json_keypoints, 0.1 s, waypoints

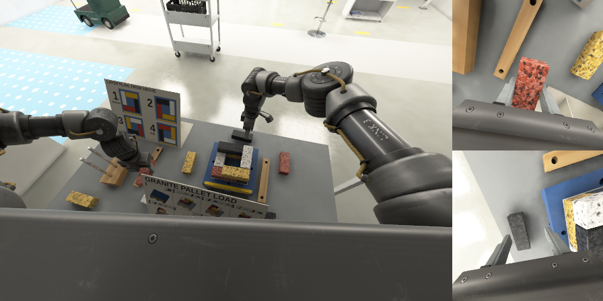R 614 -91 114, -1 0 -100, -97 25 1, 68. L 379 369 110, 0 0 -100, 4 -100 0, 45. Base. Camera 118 4 731, 52 2 -86, 4 -100 0
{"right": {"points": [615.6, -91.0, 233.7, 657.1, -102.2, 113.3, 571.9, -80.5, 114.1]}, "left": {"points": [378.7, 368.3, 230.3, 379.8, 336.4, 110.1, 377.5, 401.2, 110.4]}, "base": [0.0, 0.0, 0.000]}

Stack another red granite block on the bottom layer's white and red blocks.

{"right": {"points": [627.9, -100.4, 211.4, 670.4, -112.1, 91.4, 585.5, -89.3, 91.3]}, "left": {"points": [392.4, 339.7, 236.8, 393.7, 312.9, 116.7, 389.9, 367.6, 117.0]}}
